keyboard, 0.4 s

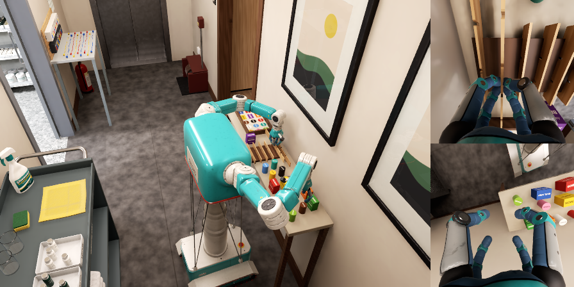R 379 1147 980, 0 100 0, 72 0 70, 59, tips 0 -36 123, 36 0 123, 0 36 123, -36 0 123. L 377 1351 1590, 0 100 -1, -51 -1 -86, 2, tips 0 7 122, 8 0 122, 0 -8 122, -8 0 122. Base. Camera 2276, 0 65 76, 100 1 0

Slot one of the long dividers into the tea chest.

L> a24 r22 w96 x2
